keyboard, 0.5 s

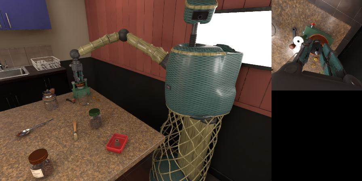R -534 468 1290, 0 100 -1, 64 1 77, 33. Base. Camera 637, 0 41 91, 100 0 0

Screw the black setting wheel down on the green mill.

> a1 e58 x33
